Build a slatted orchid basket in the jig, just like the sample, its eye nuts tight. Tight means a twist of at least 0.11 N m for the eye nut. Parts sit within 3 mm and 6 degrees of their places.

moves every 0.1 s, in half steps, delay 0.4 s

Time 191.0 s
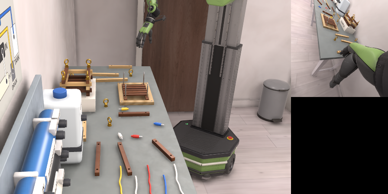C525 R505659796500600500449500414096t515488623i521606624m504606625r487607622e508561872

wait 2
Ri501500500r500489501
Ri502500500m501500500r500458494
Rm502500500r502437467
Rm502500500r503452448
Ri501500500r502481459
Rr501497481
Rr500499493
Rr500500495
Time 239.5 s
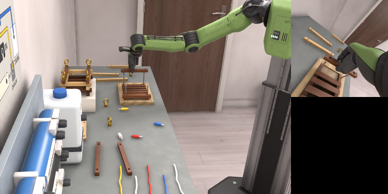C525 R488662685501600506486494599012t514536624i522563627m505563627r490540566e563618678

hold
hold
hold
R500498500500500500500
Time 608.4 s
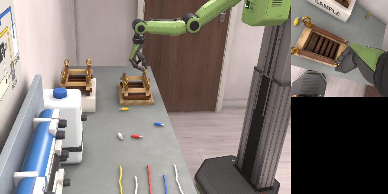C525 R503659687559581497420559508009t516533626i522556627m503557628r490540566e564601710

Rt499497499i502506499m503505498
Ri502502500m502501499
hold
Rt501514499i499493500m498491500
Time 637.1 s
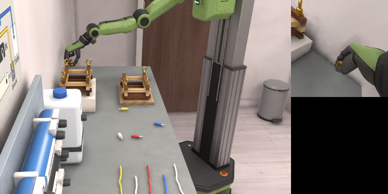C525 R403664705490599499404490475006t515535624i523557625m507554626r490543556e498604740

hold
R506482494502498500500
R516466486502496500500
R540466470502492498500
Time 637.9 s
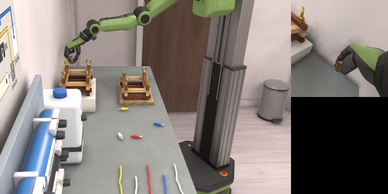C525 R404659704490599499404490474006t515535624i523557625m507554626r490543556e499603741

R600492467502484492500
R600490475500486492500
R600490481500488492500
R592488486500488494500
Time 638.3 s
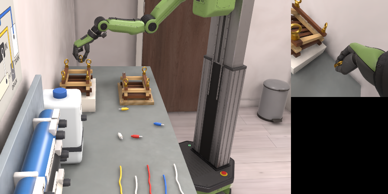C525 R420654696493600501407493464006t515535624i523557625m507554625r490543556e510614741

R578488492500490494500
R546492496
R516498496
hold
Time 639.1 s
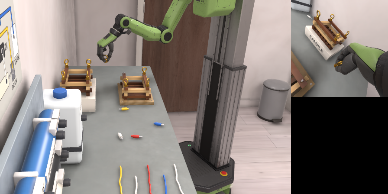C525 R452651690500600500413500451006t515535624i523557625m507554625r490543556e530627741

B483500512
B467499524
B456499532
R512490504t500509497i499494498m499493496 B455499533
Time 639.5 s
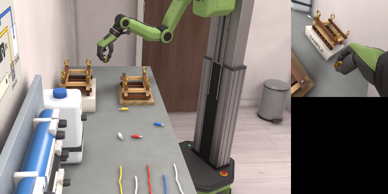C525 R452651690500600500413500451006t515535624i523557625m507554625r490543556e530627741

B461499528
B475499519
hold
R491506495
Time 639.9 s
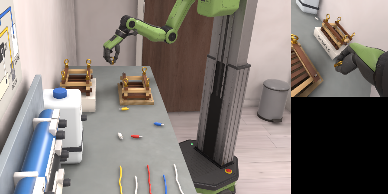C525 R464651687500600500416501445006t515535624i523557625m507554625r490543556e539627743

hold
hold
hold
hold
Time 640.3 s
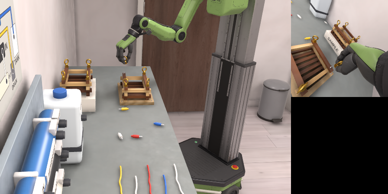C525 R478650686500600500420500441006t514534624i523556625m506554625r490543556e548627746

hold
hold
R502518496496502503500
R506532497491502507500
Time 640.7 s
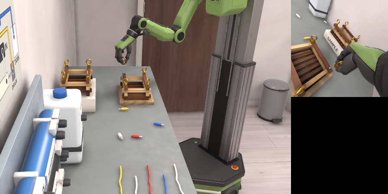C525 R477651686500600500419500441006t514534624i523556625m506554625r490543556e548627746

R508538497489502509500
R504530497491502507500
R502520496493502505500
R500510498
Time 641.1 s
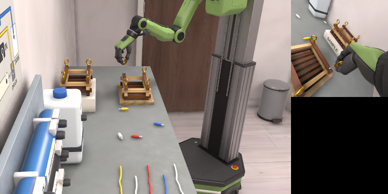C525 R476652686499600499419499441006t514534624i523556625m506554625r490543556e549627746

hold
Rt502510498
hold
hold
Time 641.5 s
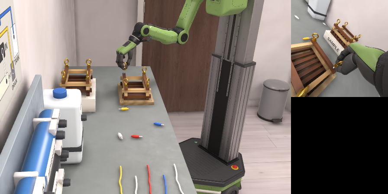C525 R477658685494600493419491443006t514534624i523556625m506554625r490543556e554630749

hold
R500504498502498500500
R500508498
R500510498
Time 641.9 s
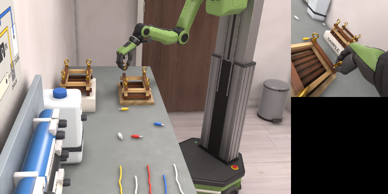C525 R477659685494599492419490443006t515534624i523556625m506554625r490543556e554630749

R500512498
R500512498
R500512500
R502516500
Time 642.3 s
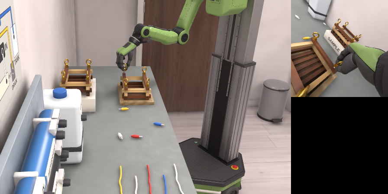C525 R477660685494600493419491442006t515534625i523556625m506554625r490543556e554630749

R500518500t501511497i499493498
R500518500m500498500
hold
hold
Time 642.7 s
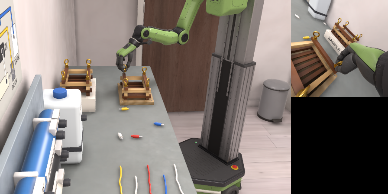C525 R477661684494600492419490442005t515534625i523556625m506552624r490543556e554630749

hold
hold
R500510500t500511497m500500501
R500504500
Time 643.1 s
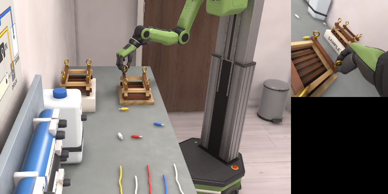C525 R477662684493599492419490442004t515534625i524556626m506550623r490543556e554630749

R500500498
R500496498
R500494500
Rt503511497i498490497m500497498
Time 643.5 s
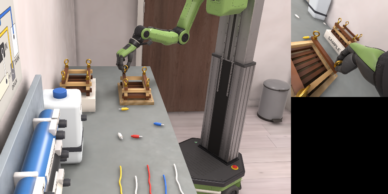C525 R477661685493599492419490442004t515535625i524556626m506550624r490543556e554630749

hold
hold
hold
hold
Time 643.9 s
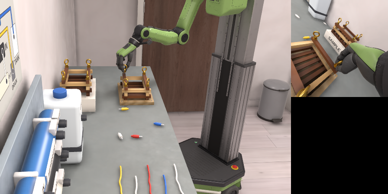C525 R477661684494600493419491442003t513536624i524557626m506551625r490543556e554630749

hold
R498498502498504496500
R498498504497510492500t504511497i497489496m500499500
R498498504499508494500
hold
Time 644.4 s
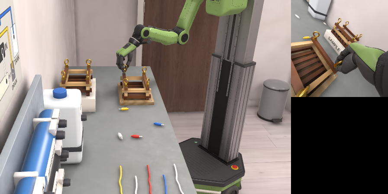C525 R477661684494600493419491442002t513536624i525556626m506550624r490543556e554630749

R500502500
R500504500t505512497i498490496
R500506500
R500506500
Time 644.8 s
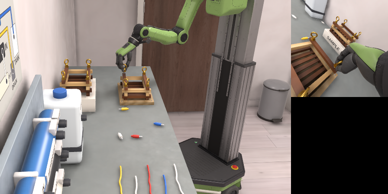C525 R477660685497600492416493446002t513536624i524556626m506550624r490543556e553630749

hold
R500502500
hold
hold
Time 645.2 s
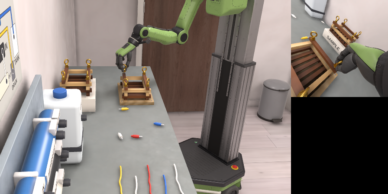C525 R477661685497600492416494446002t513536625i525556626m506550625r490543556e553629749

hold
R502502500t506511496i497489496
R502504500
R500504500
R500504500m500501501
Rt505510497m500497499
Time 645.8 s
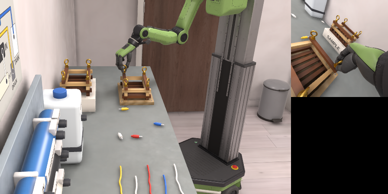C525 R477662685497600492416494446001t514537625i525557626m506550624r490543556e553630749

Rt505508497i497490496m500498498
hold
Rt505509497m500501500
Rt503506499i498492497
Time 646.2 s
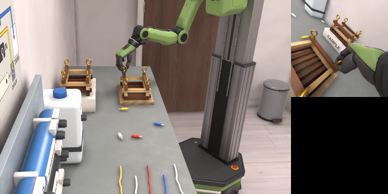C525 R477662685497600492416493446001t514537624i525557626m506550624r490543556e553630749

Rt502505499m500502501r500500502
Ri498492498r500499503
hold
hold
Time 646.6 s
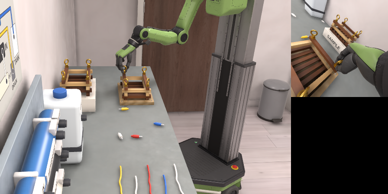C525 R477663685497600492416493446001t515536624i525557626m506548623r490543556e553630749

R502502500
R502504500
R502506500
R502506500i498492497m500499500r500500501
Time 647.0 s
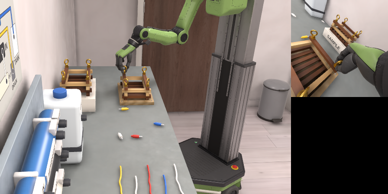C525 R477663685497600492416493446003t515535625i525557627m506550624r490542558e553630749

Rt503507498i497491496
Rt503508498i497490496m500498500r500500499
Rt503509497i497489496m500498499r500501498
Rt503510497r500501498
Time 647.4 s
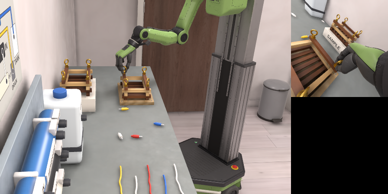C525 R477663685497600492416493446003t515536625i525557627m506550624r490542558e553630750

Rt503511497m500498499r500501498
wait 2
Rt502505498i499494498m500499499
Rt500499500i500499500m500501500r500500501
Rt500498500i500501500m500502500
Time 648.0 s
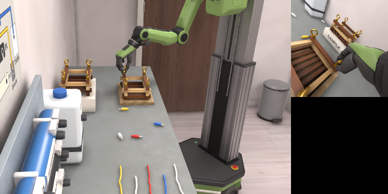C525 R477663685497600492416493446001t515537624i524558626m506548624r490543556e553630750

Rt500497500i499503500m500503500
Rt500496500i499504499m500505500
Rt500492500i500507499m500514501r500499502
Rt500492500i500510499m500520502r500498505
Ri500506499m500514501r500499505
Ri500501500m500505501r500499505
Rr500499504
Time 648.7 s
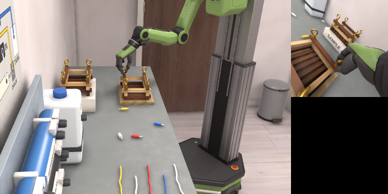C525 R477664685497600492416494446008t515533624i524562626m506551623r490543557e553630750

R500498498502498498500r500499503
R500494496508492499500
R501492494514484500500
R501490492520478498500
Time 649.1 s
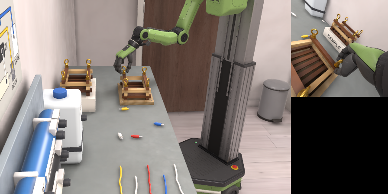C525 R477664685498600492416494446028t515526624i524569625m506569625r490541563e553630750

R501488492523474495500
R501486492525474493500
R501488492523474491500
R501490492524474489500
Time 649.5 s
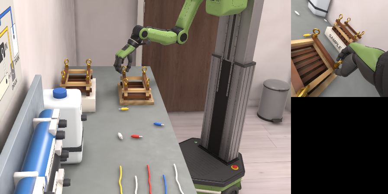C525 R477663685498600497420497441028t515525624i524568626m506568625r490540566e552629748

R501490492524476487500
R499490492522476485500
R499492492522478483500
R499494492523478481500
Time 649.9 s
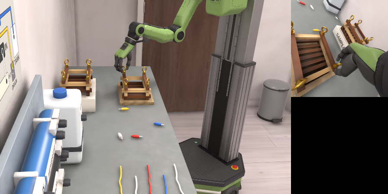C525 R477660684501599515432512427028t515525624i524568626m506568625r490540566e546624741

R499494494523478481500
R499498494521478478500
R500500496519478480500
R500500496516476484500
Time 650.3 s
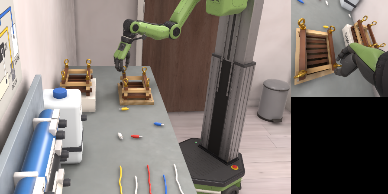C525 R478658683508594532448531420028t515525624i524568626m506568625r490540566e539617734

R502500496512474487500
R502500498507478491500
R502500498505486495500
hold
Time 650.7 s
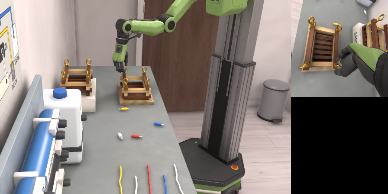C525 R478658683515586549468551420028t515525624i524568626m506568625r490540566e531606726

R500498500500498500500
hold
hold
Rt501514500i497493500m498492501
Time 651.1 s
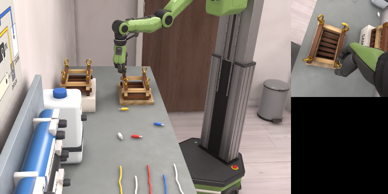C525 R478658683513581557484558420028t515525624i524568626m506568625r490540566e527599722

hold
Ri498493500m499492500
Rt501506500i499493500m500492499
Rt501509498i500493499
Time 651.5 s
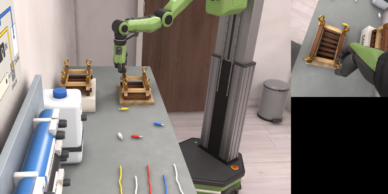C525 R478657683512581557485558420028t515525624i524568626m506568625r490540566e527599722

R500502498t501513496m500493498
Rt500516495i500492499m500490497
Rt500519493i499492498
Ri499490498
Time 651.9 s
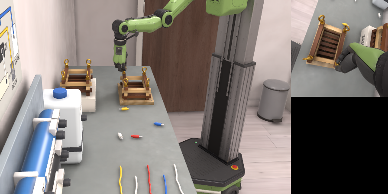C525 R478657683512581557485558420008t516536625i521559626m504559626r490540566e527599722

R500502502500500500500t500520492i499489496
Rt499522492i499491496
hold
R500500502500504500500
